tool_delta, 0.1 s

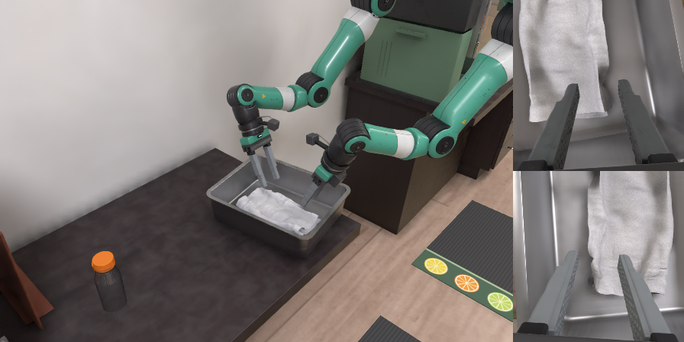R 39 716 1011, 33 89 -31, -69 0 -73, 42. L 145 712 921, -30 92 25, 65 1 76, 42. Base. Camera 1524, 0 56 83, 100 0 0

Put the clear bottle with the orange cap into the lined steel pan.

R511501482491516516500 L505498473501503497500 B500500500
